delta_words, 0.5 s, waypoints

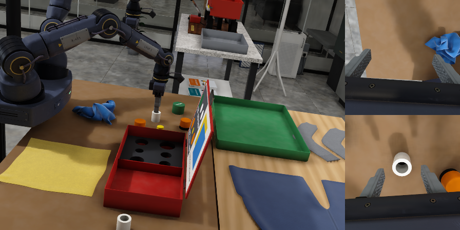R 25 683 1666, 0 100 0, -8 0 -100, 64. L -132 468 1869, 0 100 0, -7 0 -100, 110. Base. Camera 1573, 5 39 92, 99 -13 0

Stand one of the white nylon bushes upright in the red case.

R down 34 ccw 1 L right 1 tipaway 0 B501500500
